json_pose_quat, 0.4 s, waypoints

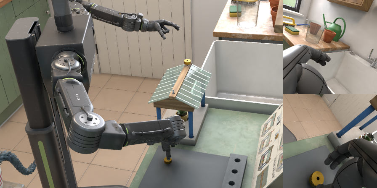R 390 -285 56, 0 0 -100, -12 99 1, 35, tips 12 15 104, 20 63 105, 5 64 105, -9 34 55, -18 32 50. L 447 395 206, 70 -58 -43, -68 -73 -12, 81, tips 13 11 103, 20 -89 104, 5 -90 105, -8 -34 56, -18 -33 51. Base. Camera 385 -1449 1043, -5 84 -53, 100 0 -8
{"right": {"position": [0.390, -0.285, 0.056], "rotation": [0.001, 0.059, -0.998, -0.002], "gripper": 0.035, "thumb": [0.012, 0.015, 0.104], "index": [0.020, 0.063, 0.105], "middle": [0.005, 0.064, 0.105], "ring": [-0.009, 0.034, 0.055], "little": [-0.018, 0.032, 0.050]}, "left": {"position": [0.447, 0.395, 0.206], "rotation": [0.147, 0.774, -0.339, 0.515], "gripper": 0.081, "thumb": [0.013, 0.011, 0.103], "index": [0.020, -0.089, 0.104], "middle": [0.005, -0.090, 0.105], "ring": [-0.008, -0.034, 0.056], "little": [-0.018, -0.033, 0.051]}, "base": [0.000, 0.000, 0.000]}

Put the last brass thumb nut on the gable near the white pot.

{"right": {"position": [0.390, -0.284, 0.026], "rotation": [0.000, 0.059, -0.998, 0.002], "gripper": 0.036, "thumb": [0.013, 0.015, 0.104], "ring": [-0.009, 0.034, 0.056]}, "left": {"position": [0.447, 0.396, 0.206], "thumb": [0.013, 0.010, 0.103], "middle": [0.006, -0.090, 0.105], "ring": [-0.008, -0.034, 0.055]}}
